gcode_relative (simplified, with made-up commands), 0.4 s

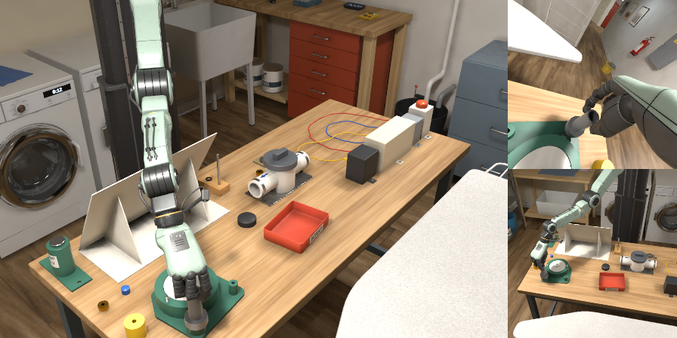R 809 -225 977, 1 -2 -100, 99 -11 1, 3, tips 3 40 148, 37 70 150, 8 54 84, -13 50 75. Base. Camera 1599 -528 1819, -73 43 -53, 51 86 -1

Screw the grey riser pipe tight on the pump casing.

G91 G1 X0.0 Y0.0 Z0.0 A0.0 B0.0 C0.0 S0.0
M100 (thumb) 8.3 -2.3 -1.2
M100 (index) -8.0 4.0 0.5
